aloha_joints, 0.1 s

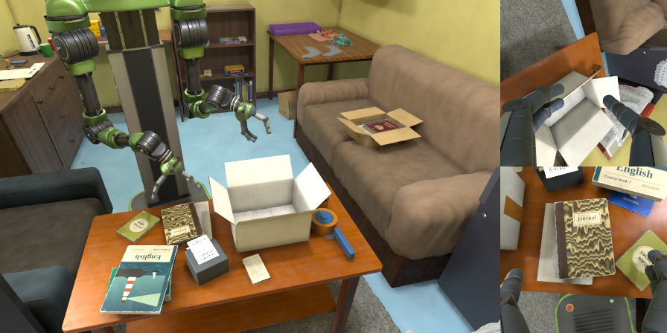R joints -32 -11 115 20 -64 114, 438 -3 134, 42 -6 -91, -7 -100 3, 126, tips 0 -93 134, 12 92 135, -12 92 135. L joints 5 -17 142 -47 -65 -141, 435 377 320, 38 43 -82, 55 61 57, 57, tips 0 37 145, 12 -36 146, -12 -36 146. Torso joints 486. Base. Camera 1460 -109 956, -75 32 -58, 40 92 -2
[0.079, -0.295, 2.474, -0.824, -1.128, -2.468, 0.45, 0.000, 0.037, 0.145, 0.012, -0.036, 0.146, -0.012, -0.036, 0.146, -0.556, -0.199, 2.015, 0.355, -1.120, 1.995, 1.00, 0.000, -0.093, 0.134, 0.012, 0.092, 0.135, -0.012, 0.092, 0.135, 0.486, 0.000, 0.000, 0.000]

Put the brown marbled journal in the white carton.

[0.077, -0.284, 2.485, -0.818, -1.144, -2.485, 0.45, 0.000, 0.037, 0.145, 0.012, -0.036, 0.146, -0.012, -0.036, 0.146, -0.558, -0.197, 2.031, 0.350, -1.137, 2.004, 1.00, 0.000, -0.093, 0.134, 0.012, 0.092, 0.135, -0.012, 0.092, 0.135, 0.462, 0.000, 0.000, 0.000]
